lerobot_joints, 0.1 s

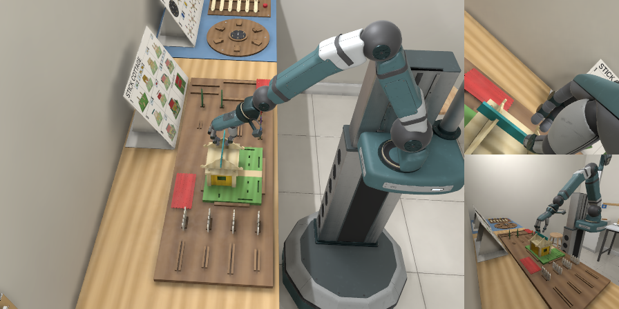R joints 97 23 114 2 -3, 9 -562 196, -3 -7 -100, -8 -99 7, 16, tips 16 32 124, 21 62 125, 4 62 125. Torso joints 629. Base. Camera 962 -489 1258, -65 -3 -76, -5 100 1
{"j1.pos": 96.6, "j2.pos": 23.0, "j3.pos": 113.9, "j4.pos": 2.1, "j5.pos": -2.6, "grip.pos": 16, "thumb_x.pos": 15.5, "thumb_y.pos": 31.7, "thumb_z.pos": 123.9, "index_x.pos": 20.9, "index_y.pos": 62.2, "index_z.pos": 125.2, "middle_x.pos": 3.9, "middle_y.pos": 62.3, "middle_z.pos": 125.3, "t1.pos": 628.9, "forward.pos": 0.0, "left.pos": 0.0, "turn_left.pos": 0.0}

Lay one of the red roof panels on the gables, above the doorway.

{"j1.pos": 95.8, "j2.pos": 23.6, "j3.pos": 111.8, "j4.pos": 3.6, "j5.pos": -2.7, "grip.pos": 26, "thumb_x.pos": 15.5, "thumb_y.pos": 24.7, "thumb_z.pos": 123.9, "index_x.pos": 20.9, "index_y.pos": 69.2, "index_z.pos": 125.1, "middle_x.pos": 3.9, "middle_y.pos": 69.3, "middle_z.pos": 125.3, "t1.pos": 629.0, "forward.pos": 0.1, "left.pos": 0.0, "turn_left.pos": 0.0}
